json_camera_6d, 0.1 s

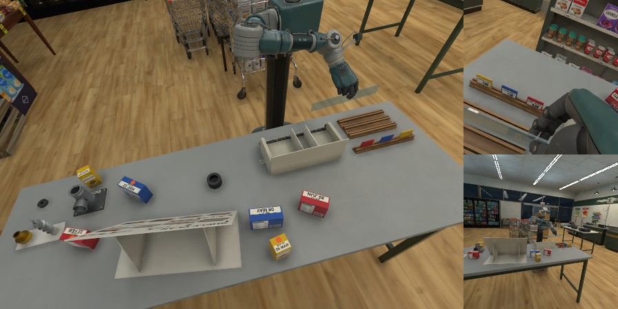R 482 -247 911, 43 53 73, 21 73 -65, 0, tips 15 39 124, 24 52 125, 6 53 125, -10 42 56, -22 41 51. Base. Camera 1603, -11 -62 -78
{"arm": {"position": [0.482, -0.247, 0.911], "rotation": [0.880, -0.429, -0.202, 0.206, 0.729, -0.653], "gripper": 0.000, "thumb": [0.015, 0.039, 0.124], "index": [0.024, 0.052, 0.125], "middle": [0.006, 0.053, 0.125], "ring": [-0.010, 0.042, 0.056], "little": [-0.022, 0.041, 0.051]}, "base": [0.000, 0.000, 0.000]}

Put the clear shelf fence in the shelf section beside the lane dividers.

{"arm": {"position": [0.482, -0.247, 0.911], "rotation": [0.880, -0.429, -0.201, 0.206, 0.729, -0.653], "gripper": 0.000, "thumb": [0.017, 0.052, 0.119], "index": [0.022, 0.046, 0.123], "middle": [0.005, 0.046, 0.122], "ring": [-0.011, 0.042, 0.056], "little": [-0.021, 0.041, 0.051]}, "base": [0.007, -0.050, 0.003]}
